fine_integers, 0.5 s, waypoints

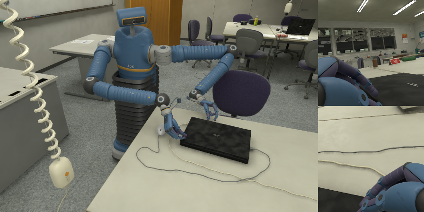R 634 565 792, -8 75 -66, 96 -11 -24, 0, tips 15 32 144, 18 52 141, 1 36 82, -9 32 71. L 425 689 795, 76 30 -57, -10 -82 -57, 21, tips 14 -15 144, 15 -67 142, 6 -35 80, -9 -31 70. Camera 1554 717 1525, -82 -27 -51, -32 95 1
63416,56474,79154,-18440,-14800,-5739,0,1533,3170,14392,1789,5162,14129,107,3564,8227,-890,3189,7105,42516,68916,79471,-23686,4620,-10652,2057,1360,-1511,14421,1477,-6666,14221,592,-3469,7968,-875,-3136,7032

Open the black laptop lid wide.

63282,56426,77774,-18572,-14737,-5594,518,1574,3139,14297,1189,6943,14623,-110,3442,8109,-970,3171,7081,41472,69824,79032,-25180,3626,-11668,1553,1743,-1639,14335,1519,-6690,14229,583,-3494,8003,-877,-3169,7021
